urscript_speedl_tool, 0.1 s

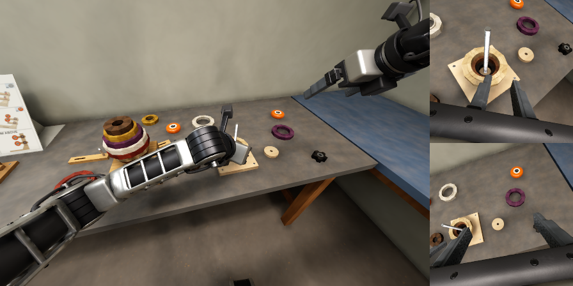R 289 164 361, -9 76 64, 99 0 14, 105. L 70 333 331, 41 67 62, 84 -1 -54, 33. Base. Head -6 43. Camera 460, 0 68 73, 100 0 0

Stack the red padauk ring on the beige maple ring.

speedl(in_tool([0.000, 0.000, 0.000, 0.00, 0.00, 0.00]), a=5) # right
rq_move(12) # right
speedl(in_tool([-0.009, -0.132, -0.201, 0.16, -0.05, -0.16]), a=5) # left
rq_move(180) # left
set_base([0.000, 0.000, 0.00])
set_head([0.00, 0.00])
